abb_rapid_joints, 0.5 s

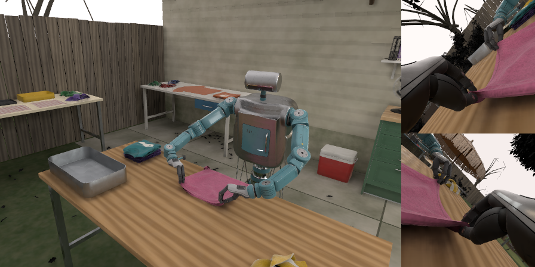R joints 70 22 -57 36 134 -51 -90, 695 -133 845, 28 51 -81, 40 71 58, 0, tips 15 42 123, 21 55 125, 4 54 124. L joints 71 26 -64 41 140 -47 -90, 692 143 845, 29 -50 -82, -42 71 -57, 0, tips 16 -42 123, 22 -55 125, 4 -54 124. Torso joints 246. Base. Camera 1584 734 1576, -72 -60 -34, -65 76 2
T_ROB_R: MoveAbsJ [70.2,22.0,-56.9,35.6,133.9,-51.1,-90.1], vmax, fine, tool0;
T_ROB_R: g_MoveTo 0.0;
T_ROB_R: Set_thumb [15.4,42.3,122.9];
T_ROB_R: Set_index [21.5,55.0,124.5];
T_ROB_R: Set_middle [4.3,54.3,123.9];
T_ROB_L: MoveAbsJ [70.7,26.1,-63.5,41.2,139.9,-46.7,-89.5], vmax, fine, tool0;
T_ROB_L: g_MoveTo 0.0;
T_ROB_L: Set_thumb [15.6,-41.8,123.0];
T_ROB_L: Set_index [21.8,-55.3,125.0];
T_ROB_L: Set_middle [3.9,-54.0,124.0];
Set_torso [246.0];
Set_base [0.0,0.0,0.0];

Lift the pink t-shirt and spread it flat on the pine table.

T_ROB_R: MoveAbsJ [71.5,19.0,-56.2,29.0,134.1,-53.2,-92.9], vmax, fine, tool0;
T_ROB_R: g_MoveTo 0.2;
T_ROB_R: Set_thumb [15.9,50.3,119.9];
T_ROB_R: Set_index [20.8,48.3,121.8];
T_ROB_R: Set_middle [4.4,52.5,123.2];
T_ROB_L: MoveAbsJ [71.3,23.4,-62.7,35.5,140.0,-48.7,-91.9], vmax, fine, tool0;
T_ROB_L: Set_thumb [16.5,-50.7,119.9];
T_ROB_L: Set_index [20.9,-47.6,122.1];
T_ROB_L: Set_middle [4.1,-53.0,123.7];
Set_base [0.0,0.1,0.0];
